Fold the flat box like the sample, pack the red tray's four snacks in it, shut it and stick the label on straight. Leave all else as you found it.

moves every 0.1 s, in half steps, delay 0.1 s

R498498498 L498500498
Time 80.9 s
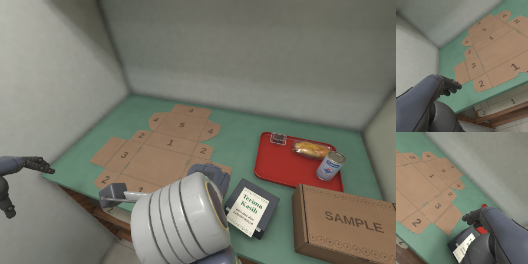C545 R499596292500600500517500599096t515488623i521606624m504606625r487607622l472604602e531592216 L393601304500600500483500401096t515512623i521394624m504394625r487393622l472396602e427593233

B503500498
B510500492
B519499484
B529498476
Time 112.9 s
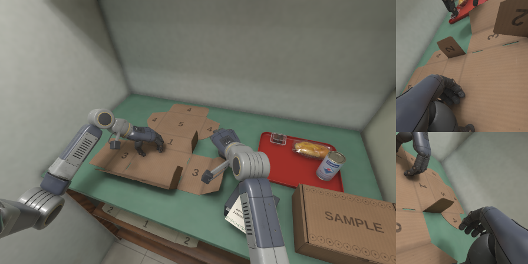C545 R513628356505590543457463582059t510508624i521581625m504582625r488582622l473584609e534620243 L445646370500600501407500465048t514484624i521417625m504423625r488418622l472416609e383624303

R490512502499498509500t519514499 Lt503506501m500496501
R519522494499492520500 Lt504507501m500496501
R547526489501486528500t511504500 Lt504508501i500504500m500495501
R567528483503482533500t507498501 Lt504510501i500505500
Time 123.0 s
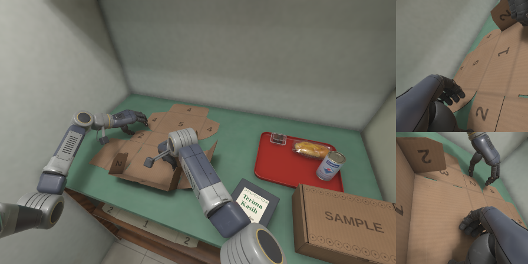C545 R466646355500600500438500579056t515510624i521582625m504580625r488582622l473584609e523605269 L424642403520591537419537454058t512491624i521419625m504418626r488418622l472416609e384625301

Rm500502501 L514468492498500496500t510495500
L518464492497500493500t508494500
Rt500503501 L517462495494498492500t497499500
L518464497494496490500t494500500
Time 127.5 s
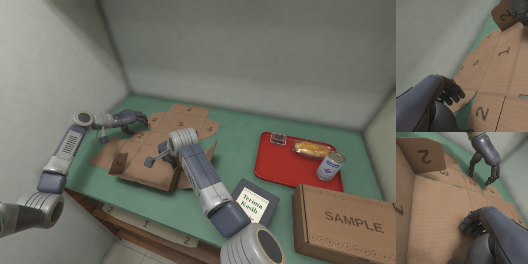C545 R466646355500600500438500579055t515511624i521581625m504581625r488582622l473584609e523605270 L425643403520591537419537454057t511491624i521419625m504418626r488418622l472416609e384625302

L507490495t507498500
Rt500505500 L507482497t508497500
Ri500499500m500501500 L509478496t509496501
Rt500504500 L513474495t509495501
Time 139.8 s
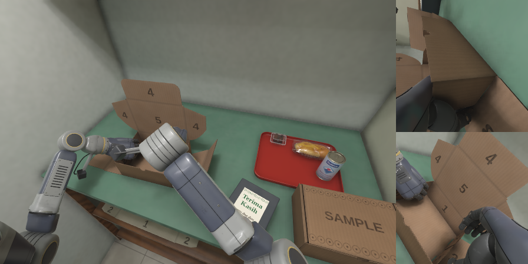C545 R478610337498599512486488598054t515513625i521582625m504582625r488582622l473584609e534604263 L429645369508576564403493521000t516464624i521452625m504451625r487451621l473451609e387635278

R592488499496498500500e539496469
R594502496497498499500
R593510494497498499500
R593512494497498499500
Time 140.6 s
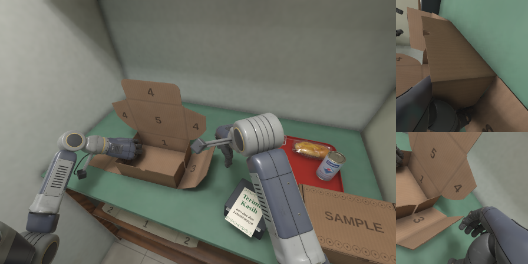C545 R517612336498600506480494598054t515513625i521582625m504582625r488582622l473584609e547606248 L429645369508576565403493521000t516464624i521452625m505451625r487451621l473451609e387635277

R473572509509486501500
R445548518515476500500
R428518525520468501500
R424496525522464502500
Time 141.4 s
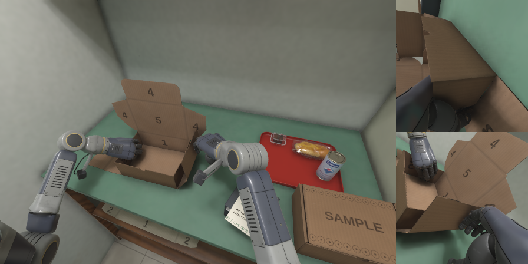C545 R499625344489595528442471576054t515513625i521582625m504582625r488582622l473584609e540616244 L429645369508576565403493521000t516464624i521452625m505451625r487451621l473451609e387635278

R463496522525454498500
R462502522527454497500
R456508525528456495500
R451514527527458491500i500500501
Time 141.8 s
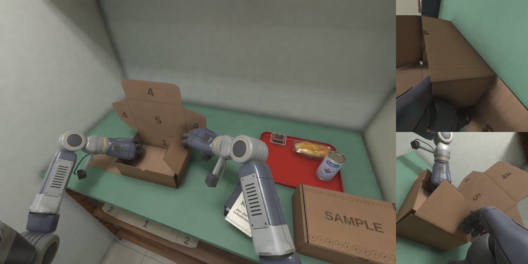C545 R491623350478589539420460545055t515512624i521581625m504582625r488582622l473584609e538614250 L429645369508576565403492521000t516464624i521452625m505451625r487451621l473451609e387635278

R452516524523464488500e480482536
R458514519521472489500e484486528
R476510510514484492500i500501500e489494515
R492504501
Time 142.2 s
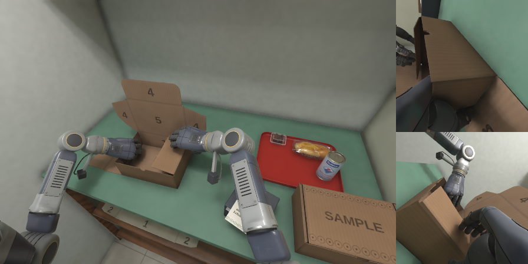C545 R480626356471582549409461512055t515512624i521581626m504582625r488582622l473584609e533610258 L429645369508576565403493521000t516464624i521452625m505451625r487451621l473451609e387635278

hold
hold
R498504501502498495500t500503501i500498500m500498501r500497500l500497500
R496506500504498490500t500505501i500496500m500496501r500495500l500494500
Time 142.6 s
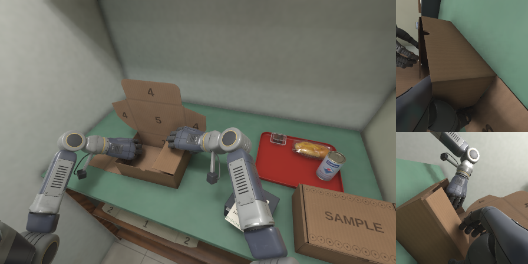C545 R480627356472582549408462511055t515512624i521582626m504582625r488582622l473584609e533611258 L429645369508576565403493521000t516464624i521452625m505451625r487451621l473451609e387635278

R495514498496500491500t500505500i500495500m500495500r500495500
R497522497488502492500t500505500i500495500m500494500r500495500l500494500
R498524494484504493500t500504500i500495500m500494500r500495500l500494500
R500524494485504495500t500504500i501500500m500495500r500495500l500494500
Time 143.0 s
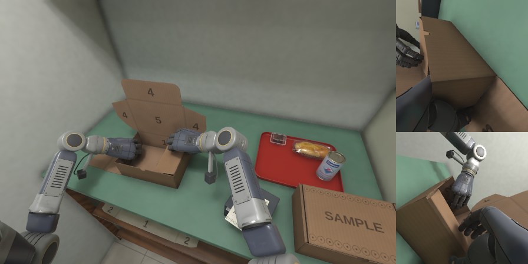C545 R479630356477585547406468512045t515517625i520578626m504576625r488577622l472578609e533609259 L429645369508576565403493521000t516464624i521452625m505451625r487451621l473451609e387635278

R498526494487502495500t500504500m500494500r500495500l500495500
R498526494487502495500t500505500m500494500r500495500l500495500
R500524496487504495500t500500499i500498500m500499500r500496500l500498500
R502524495487504495500t500507498i499494499m500499499
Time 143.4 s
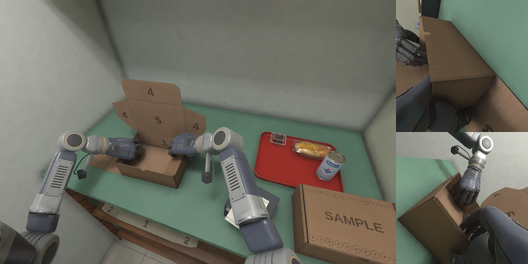C545 R479636355481591538405473517037t515521625i521578626m504569626r488570622l472570609e532608261 L429645369508576565403493521000t516464624i521452625m505451625r487451621l473451609e387635278

R504526494485502495500t500508499i499493499m500498499r500498500
R504526494485502495500t500508499i500495499r500498500l500499500
R502520495487502495500t500506499i500496499m500496499r500498500l500498500
R504516494489502494500t501506498i500496499m500495499r500497500l500497500
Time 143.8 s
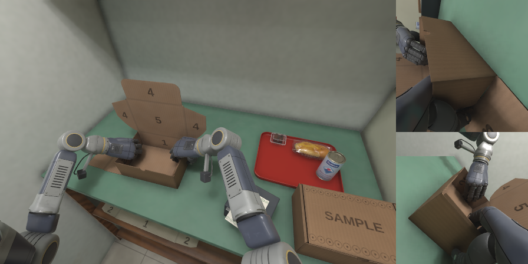C545 R480641353485595528405479522026t515529623i521571625m504569625r488567622l472570609e531607263 L429645369508576565403493521000t516464624i521452625m505451625r487451621l473451609e387635278

R506514493491502495500t501506499i500496500m500495499r500497499
R505510496494500496500t501506499i500496500m500495499r500497499l500498500
R503506497495500498500t500505499i500496500m500495499r500497499
R503502497t500506499i500495499m500494499l500498500
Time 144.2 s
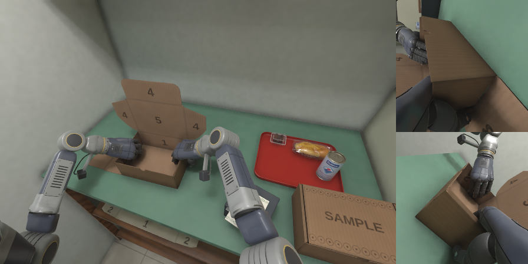C545 R481644352489597521404484524016t516535622i521567624m504565624r488565621l472567609e531606264 L429645369508576565403493521000t516464624i521452625m505451625r487451621l473451609e387635278

R504500498501500502500t500506498i500495499r500497499l500497500
R502498499502500504500t501507498i500495499m500494499
Rt501508498i500495499m500494499r500497499l500497500
Rt501509498i500495499
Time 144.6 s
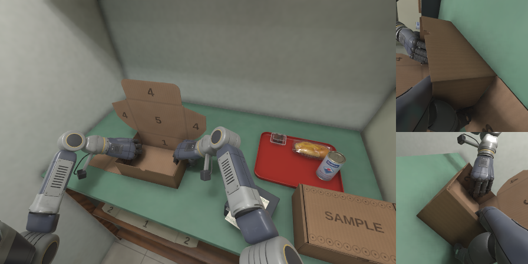C545 R481644352488597521404483524009t516538621i521563624m504562624r487563621l472564609e531606264 L429645369508576565403493521000t516464624i521452625m505451625r487451621l473451609e387635278

Rt501510497i500495499m501494498l500498500
Rt501512496i500494499m501494498l500498500
Rt501513495i500494498m500493498r500500501
Rt501515494i500494498m500493498l501498500
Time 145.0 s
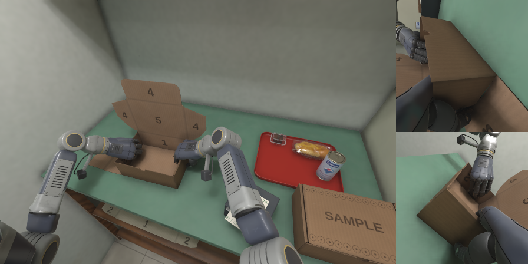C545 R482644352488597521404483524004t516540622i521559624m504559624r487561620l472561609e531606264 L429645369508576565403493521000t516464624i521452625m505451625r487451621l473451609e387635278

Rt502516494i499494498r500499500l501498500
Rt502517493i499493498m500493497l500498500 Lt502486495m500504497l499499500
R497496497510500498500t502518493m500492497r500498500e509504490
R497494497522500495500t502517493
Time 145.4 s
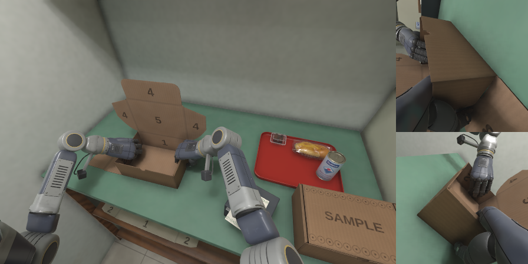C545 R482644352488597521404483524001t516541622i520557623m504557625r487560621l472560609e531606264 L429645369508576565403492521000t515464624i521452625m504451625r487451621l473451609e387635278

R496494495527500493500t501512496i500496499m501494498l501498499
R496494495531500491500t501509497i500497499
R496494495533502491500t501506498i500499500m501495498
R497494497534502493500t500505498m500496498l501499500
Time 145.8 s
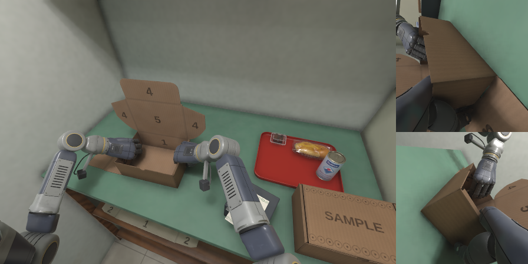C545 R482643352493592539403484521002t516540623i520557624m504557625r487559621l472560609e534611257 L429645369508576565403493521000t515464624i521452625m504452625r487451621l472450609e387635277

R498494496529500492500t499505498i500501500
R498496496523500493500t498507498i501500500
R498498496514500497500t499506498l499500500
R499498498506500500500t499505499i500498500
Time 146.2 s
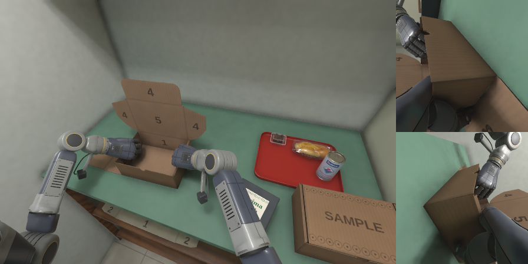C545 R482642352498582557403486518003t516539623i521558624m504557625r487559621l473559609e534616250 L429645369508576564403493521000t515464624i521452625m504451625r487451621l472450609e387635277

hold
Ri500499500l500499500
Rt499508497i500498499m500495498
Rt501521491i499491497m501492497r500498500l501498500 Lm500503499r501501499
Rt503534481i499484493m501488494r501496499l501497499
Rt504536479i499483492m501487493r501496499
R497502499t504536478i499482492m500486493r500496499l500497499
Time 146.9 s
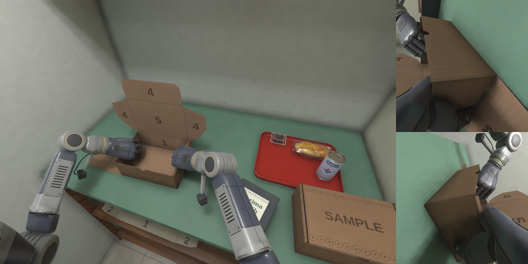C545 R482642352499581558403486518000t516541623i521556624m504556625r488558621l472559609e534617249 L429645369508576564403493521000t515464624i521452625m504451625r488451621l472450609e387635277

R497510499t504537478 Lr499500500
R499522498i502482492
R500532500m503486493r501496498
R500542500t507538477i502482491m504488494r501495498
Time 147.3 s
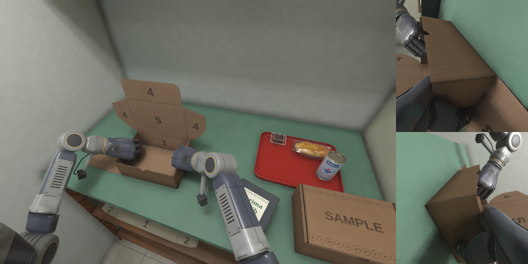C545 R481642352498581558403485518000t515541623i522555624m501555625r487557621l471558609e533617249 L428645369508576565403493521000t515464624i521452625m504451625r487451621l472450609e387635277

R500544500e496510491
hold
hold
R500528500
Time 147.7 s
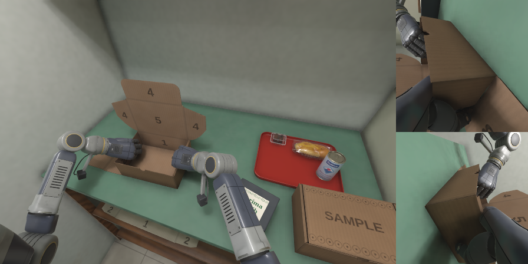C545 R481642351498582557403484518000t514541623i517555624m505556625r487557621l471559609e534616250 L428645369508576565403492521000t515464624i521452625m504451625r487451621l472450609e387635278

R500516500t506532483i503485494m499489495r501496499
R499506503504500494500t505525488i503489496m499491496r501497499l502498500
R498498501501500491500t503517493i502493498m500493497r500498499
R498494501497500488500t502509497i501497499m501495498r500499500
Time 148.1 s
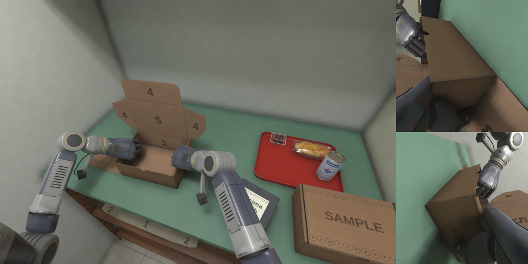C545 R482642352500583556402488518000t515541623i520556624m504556626r488557621l472559609e534616250 L429645369508576565403492521000t515464624i521452625m504451625r487451621l472450609e387635278

R496494502496500484500t501506498i501498499m500496498l500499500
R498496501497500488500t500504498i500499499r500500501
R500496500t500503499m500497499l500499500
Rt499502500i500499500m501498499r500499500
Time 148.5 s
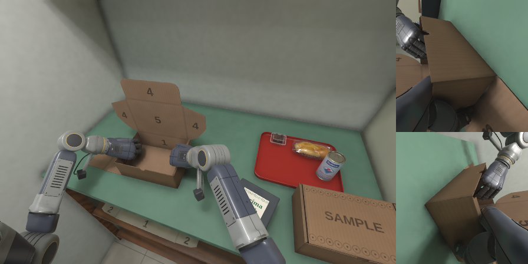C545 R481641352507584554402497517003t515539623i521558624m504556626r488557622l472557609e535613254 L428645369508576564403493521000t515464624i521452625m504451625r487451621l472450609e387635277

Rt499501500i501500500
Rt499503499i500499500m500498499 Lt501489497m500502499
Rt500510496i499495498m500496498r500498499l500499500 L500510500t500496499i500501500m500501500
Rt501518493i499491497m500494497r500497499 Lt500501500i500499500m500499500r500499500l500499500
Rt501519492i500490496m500493497 L502508499t500502500i500497500m500498500r500497500l500498500
Rm500493497l501498499 L502502499t500502500i500494501m500496500r500496500l500496500
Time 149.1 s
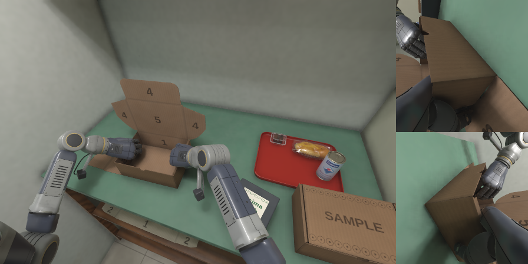C545 R482641352507584554402497518001t515540623i520557624m504556626r488556622l472556609e535612254 L428645369508576564403493521000t515466625i520453625m504451625r487451621l472450609e387635277

Rm500492497r500497499 L499482498t501502499i500492501m500495500r500495500l500495500e483494511
L499458498t501510499i500479501m500484500r500485500l499486500
Ri499490496m501493497l501500500 L499442498t500518499i501472500m500479500r500482501l499481501
L501436497t500521500i501473499m500479500r501480501l500476501
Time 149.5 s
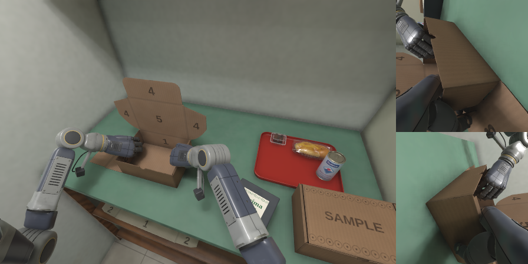C545 R482641352507584554402497518001t515540623i521557624m504555626r487555621l473555609e535613254 L428641369508576564403492521011t516471624i520446627m504443625r487443621l472442609e384634280

L501436497t499512500m500484500l500485500
R501500497 L501436497t500503500r500489500l501490499
R513498495 L499438498494498496500t500499500
R527496493 L498442501485494489500
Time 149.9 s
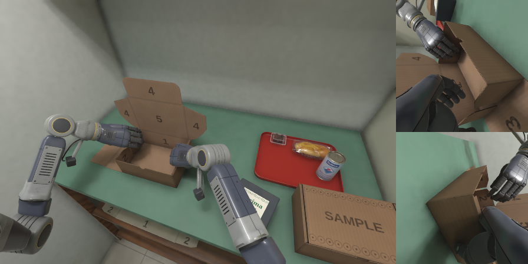C545 R482641352507584554402497518001t515540623i520557624m504555626r487555621l474555609e536613254 L428625369508577563403493521054t515489624i521419626m504419625r488420622l472418609e377628291

R541496494 L494454502472490479500m500499500l500499500
R549498493 L493466503460486471500
R553500491 L493470505455482469500
R553498491500502500500 L492474506452482468500e490478528
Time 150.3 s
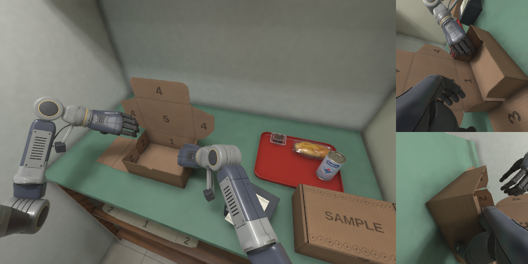C545 R490641351507584554402497518001t515540623i520557624m504555626r487555621l474555609e538613251 L428617369516587548401510514054t515488624i521419626m504418625r487418622l473416609e375623298

R553498493 L480486508456480466500e492488512
R551498492 L466504512460476467500
R551498492500502500500 L451530518470474469500
R549500493t500519492l499500500e514494488 L441548520480472473500
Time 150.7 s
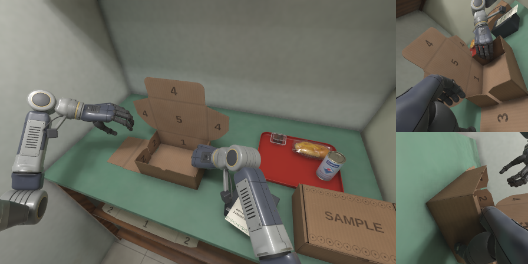C545 R503641349507584554402497519001t515540623i520557624m504555626r487555621l474555609e541613246 L423615371536592518409538487054t515488624i521419626m504418625r487418622l473416609e374622299

R533504495e510496492 L449548517488476481500
R514508497e503500497 L461538512494484490500
L481520506498492494500
R501502497
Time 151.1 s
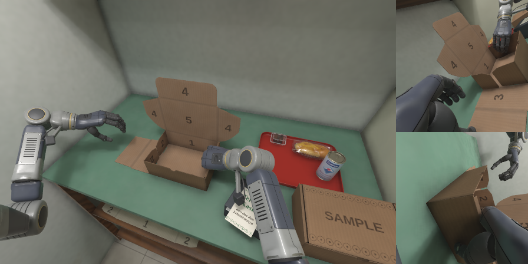C545 R508642349508584554402497519001t515541623i520557624m504555626r487555621l473555609e543613245 L413624375545588516417547470054t515488624i521419626m504418625r487418622l473416609e375625294

hold
L501498497501500502500
R503502497501500502500 L502502499
R505498496505500511500 L504522509500506500500
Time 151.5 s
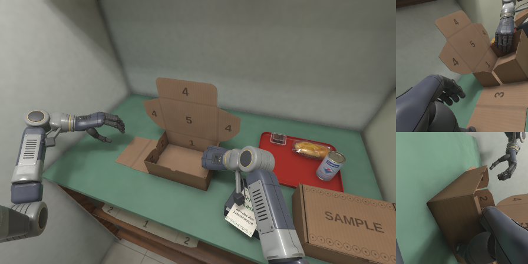C545 R508642349508584554402497519001t515541623i520557624m504556626r487555621l473555609e543613245 L412625375545588517418548469054t515488624i521419626m504418625r487418622l473416609e376626294

R509496496508500518500 L506546519500514500500
R507494497506500515500 L507562512500512500500
R503496497504500509500 L513566499500506500500
L527546487502504499500
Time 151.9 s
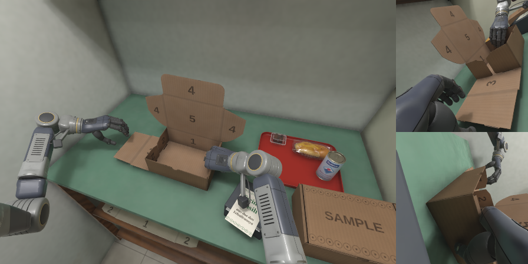C545 R510641349500583556403487519001t515541623i520557624m504555626r487555622l473555609e542615243 L414634378546588513416548475054t515488624i521419626m504418625r487418622l473416609e376625296

R500498496501500502500t499518492r501497499 L544520480502504499500
R501498497500500500500 L550498479502504499500
R499500498499500498500 L546480481502504499500e507504495
R497500499498500494500 L535462486
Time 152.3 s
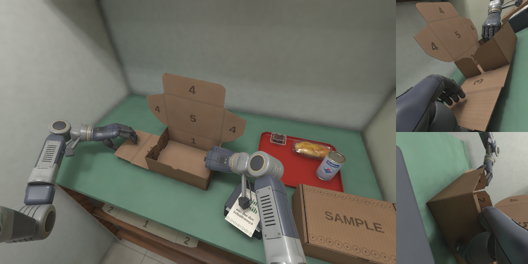C545 R510641349498582557403485519001t515540623i520557624m504555626r488555622l473556609e541616242 L422640375547587512416549478055t515489624i521419626m504418625r487418622l473416609e380628293

R496498500499500492500 L526448489
R495498498499500492500 L531442487498500501500
R495500498496500491500 L543440484499500503500
R497502499496500491500 L559438480499500507500
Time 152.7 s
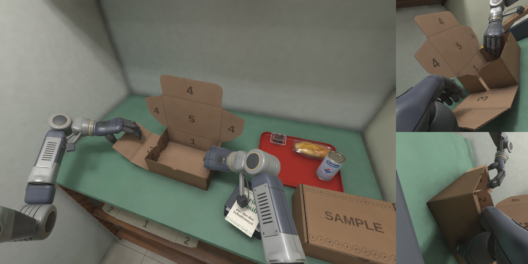C545 R509641349503583556402491519001t515540623i520557624m504555626r488555622l473555609e542614244 L429630372547587512415549479055t515489624i521419626m504418625r487418622l473416609e380628294

R497502499499500492500 L573438477498500512500
Rr500499500 L584448472495500515500t500499501
R499502498 L591464469494500518500e507480543
L595482469495500519500e512480540
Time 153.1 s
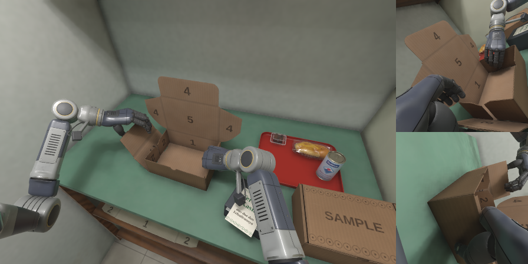C545 R509642349507584554402496519001t515541623i520557624m504555626r488555622l473555609e542613245 L446617366538592509411539478055t515489625i521419626m504418625r487418622l473416609e382624302

L594496470496500517500t501498500e522484537
R499502498500500500500 L578506474498500512500e523492525
L553508482499498507500t501498499
L511494495497494508500t503491500i500503500m500501500r500506500l499502500
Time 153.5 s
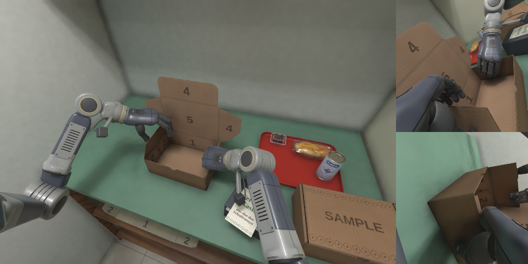C545 R509642349508584554402496519001t515540623i520557624m504555626r488555622l473555609e542613245 L464616361526596507407527477062t511495624i521419626m504418625r487418622l473415609e386621309

L470476510497488508500t505487500i500504500m500502500
L436464522496480510500r500504500
L418460527493472514500t502492500i500504500m500503500r500503500l499502501
L410462528493468516500t500502500i500496500m500499500r500494500l500499500
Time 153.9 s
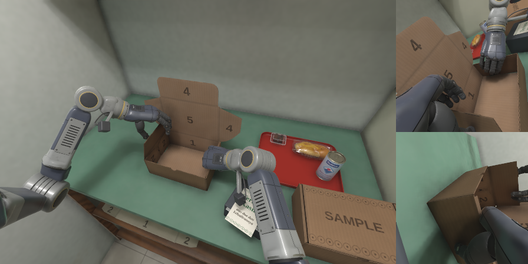C545 R509642349507584554402496519001t515540623i520557624m504555626r488555622l473555609e542613245 L458612363519598506407520468050t515486624i521422626m504420625r487424622l473417609e384618312

L409468525493468516500m500498500e463466515
L410484524494472511500l500498500
L410500524496476506500
L410508524498478505500
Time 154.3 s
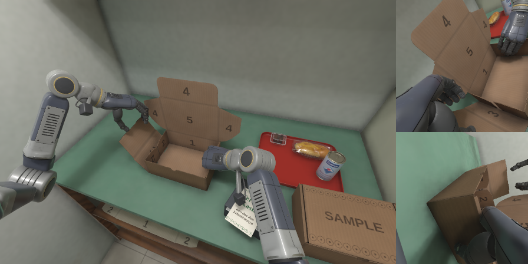C545 R509642349507584554402496519001t515540623i520557624m504555626r488555622l473555609e542613245 L438606369507600505416509447053t515487624i521419626m504419625r487418622l472416609e376612314

L413512525497480503500
L422528521499482503500
L438546517501486502500
L468568507502496499500e500532457
